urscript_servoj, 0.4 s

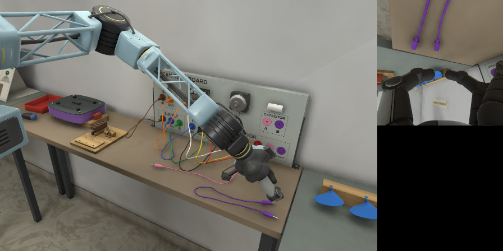R joints 3 89 -63 107 -36 -44 22, 533 -631 69, 31 -59 -74, 93 34 12, 22, tips 0 -24 158, 30 125 157, 0 21 160, -30 122 159. Torso joints 652. Camera -171 -590 601, 84 29 -45, 34 -94 2
servoj([0.0596, 1.5499, -1.0999, 1.8595, -0.6337, -0.7641, 0.3861])
rq_move(219)
set_thumb([0.000, -0.024, 0.158])
set_index([0.030, 0.125, 0.157])
set_middle([0.000, 0.021, 0.160])
set_ring([-0.030, 0.122, 0.159])
set_torso([0.652])

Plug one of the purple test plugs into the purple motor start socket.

servoj([0.0460, 1.5227, -1.0737, 1.8863, -0.6382, -0.6748, 0.4498])
set_ring([-0.030, 0.126, 0.156])
